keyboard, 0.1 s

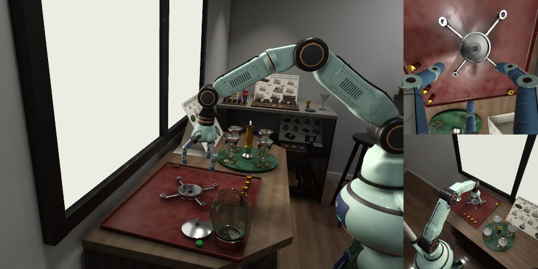R 19 433 1014, -5 100 4, -59 -6 81, 107, tips 0 -61 146, 53 31 147, -53 31 147. Base. Camera 562, 1 31 95, 100 -4 0

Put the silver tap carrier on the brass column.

> a9 f15 s8 q1 l1
